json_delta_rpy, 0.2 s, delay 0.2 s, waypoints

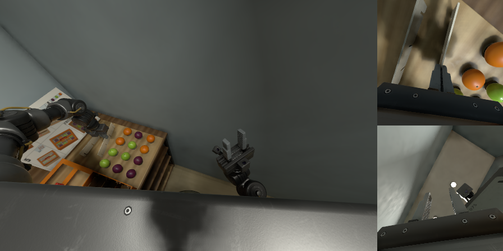R 286 -109 482, 18 30 94, -56 82 -15, 40. L 487 567 59, -1 0 -100, 4 -100 0, 2. Base. Camera 121 4 782, 56 3 -83, 5 -100 0

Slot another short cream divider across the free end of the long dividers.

{"right": {"position": {"x": 0.1, "y": -0.4, "z": 0.2}}, "left": {"position": {"x": -19.7, "y": -11.3, "z": 76.2}, "rotation": {"roll": -0.1, "pitch": -0.2, "yaw": 0.5}, "grip": 0.00}, "base": {"forward": 0.1, "left": 0.0, "turn_left": -0.1}}
